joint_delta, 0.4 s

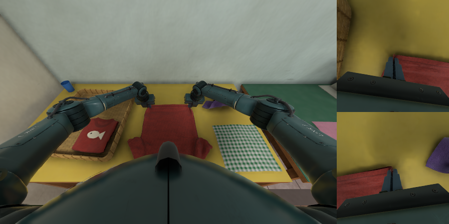R joints 66 19 -86 52 65 -56 38, 633 -147 27, 31 7 -95, 2 -100 -7, 3. L joints 64 17 -83 52 63 -57 38, 630 130 24, 31 -9 -95, -4 -100 8, 3. Torso joints 445. Base. Head 0 50. Camera 106 0 588, 64 0 -77, 0 -100 0

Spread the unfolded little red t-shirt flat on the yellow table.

R500500500500500500500506 L501498498499497497502497 B500500500
